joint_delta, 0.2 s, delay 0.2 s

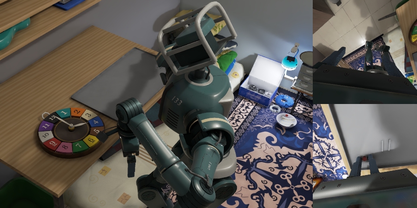R joints 73 128 -130 72 -56 46 -124, -85 -701 19, -1 0 -100, 77 -64 -1, 22. L joints 122 63 -85 118 -59 111 -118, 329 259 387, 0 0 -100, 0 -100 0, 110. Torso joints 375. Base. Camera 495 1154 1412, -20 -73 -65, -98 21 6

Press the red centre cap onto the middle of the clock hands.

R499500501501500500501478 B500500500
